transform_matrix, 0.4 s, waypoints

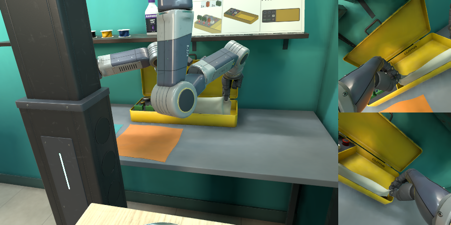R 409 -325 138, 10 6 -99, 99 1 10, 0, tips 16 38 126, 24 51 126, 9 50 127, -10 43 56, -22 42 51. L 405 -118 138, 10 -6 -99, -99 -2 -10, 0, tips 16 -41 122, 25 -47 125, 6 -43 123, -10 -43 56, -22 -42 51. Base. Camera -551 -370 480, 88 27 -39, 26 -96 -6
right matrix: -0.019 0.995 0.102 0.409 0.998 0.013 0.062 -0.325 0.061 0.103 -0.993 0.138; gripper: 0.000; thumb: 0.016 0.038 0.126; index: 0.024 0.051 0.126; middle: 0.009 0.050 0.127; ring: -0.010 0.043 0.056; little: -0.022 0.042 0.051
left matrix: 0.013 -0.995 0.101 0.405 -0.998 -0.018 -0.056 -0.118 0.058 -0.100 -0.993 0.138; gripper: 0.000; thumb: 0.016 -0.041 0.122; index: 0.025 -0.047 0.125; middle: 0.006 -0.043 0.123; ring: -0.010 -0.043 0.056; little: -0.022 -0.042 0.051
base: 0.000 0.000 0.000

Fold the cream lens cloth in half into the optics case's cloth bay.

right matrix: -0.018 0.995 0.101 0.428 0.998 0.012 0.062 -0.325 0.061 0.102 -0.993 0.126; thumb: 0.016 0.058 0.119; index: 0.022 0.045 0.123; middle: 0.005 0.039 0.122
left matrix: 0.012 -0.995 0.100 0.422 -0.998 -0.018 -0.056 -0.117 0.058 -0.099 -0.993 0.126; thumb: 0.019 -0.069 0.107; index: 0.017 -0.030 0.116; middle: 0.003 -0.030 0.114; little: -0.021 -0.042 0.051
